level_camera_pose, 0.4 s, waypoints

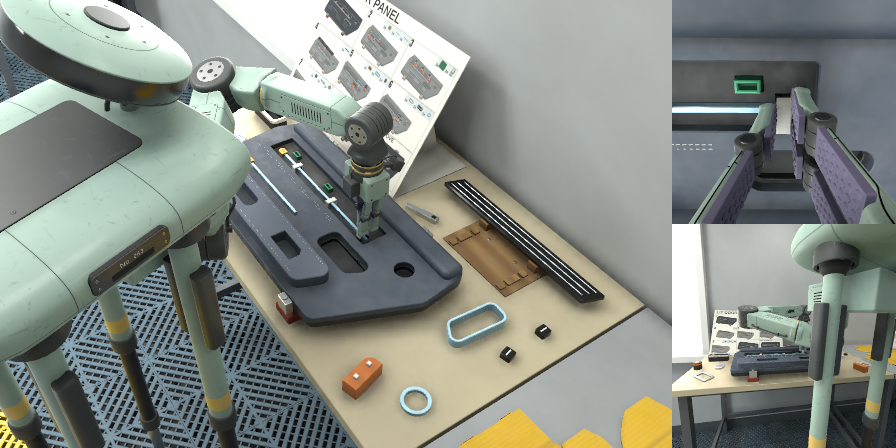R 62 1002 1052, 0 100 0, 54 0 -84, 11. Base. Camera 1903, 0 69 72, 100 0 0
R516750513500600500554500416011 B500500500

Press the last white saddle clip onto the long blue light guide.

R515753513500600500554500416000
